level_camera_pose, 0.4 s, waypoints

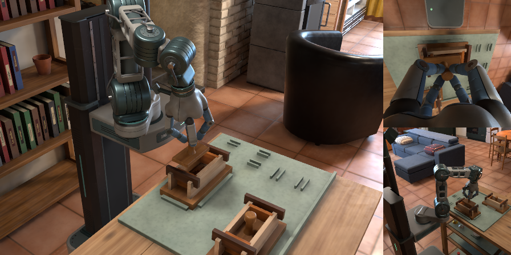R 14 610 967, 14 97 19, 98 -17 14, 21, tips 0 -20 156, 20 0 156, 0 20 157, -20 0 157. Base. Camera 803, 1 51 86, 100 -2 0
R503652492514597519598483514021t500500500i500500500m500500500r500500500 B500500500

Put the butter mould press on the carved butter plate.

R509660497514597519597483516006t500521487i468500478m500466477r534500477
